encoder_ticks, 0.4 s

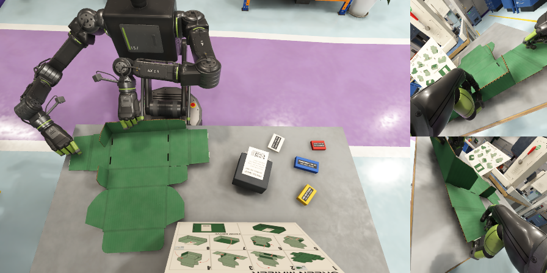R joints 43 46 -26 91 82 -67 -29, 558 -239 805, 17 20 -97, 63 73 26, 29, tips 16 16 107, 16 77 108, 6 44 75, -10 40 66, -21 39 60. L joints 97 16 -87 110 53 -97 95, 479 -14 883, 14 1 -99, -99 -7 -14, 0, tips 18 -38 106, 19 -52 108, 6 -43 64, -10 -41 58, -21 -41 52. Torso joints 253. Base. Camera 928 278 1657, -46 0 -89, -2 100 2
2542,2576,1751,3089,2980,1284,1720,29,16,16,107,16,77,108,6,44,75,-10,40,66,-21,39,60,3149,2227,1055,3297,2649,939,3125,0,18,-38,106,19,-52,108,6,-43,64,-10,-41,58,-21,-41,52,253,0,0,2048

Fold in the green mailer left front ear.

2550,2561,1737,3114,2954,1287,1760,29,16,17,106,16,77,108,6,44,74,-10,41,66,-21,39,60,3137,2225,1025,3318,2630,948,3160,0,20,-51,98,22,-37,97,6,-44,63,-11,-42,57,-21,-41,52,253,0,0,2048
